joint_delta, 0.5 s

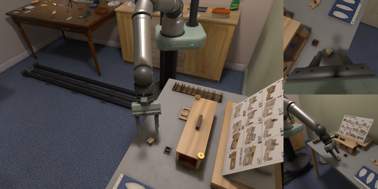R joints 30 64 27 67 -24 24 -10, 791 -167 60, 53 5 -85, 9 -100 0, 60. Torso joints 458. Base. Camera 1229 -146 671, -73 -6 -68, -2 100 -6

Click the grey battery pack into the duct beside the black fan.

R581575657424483623228500 B500500500
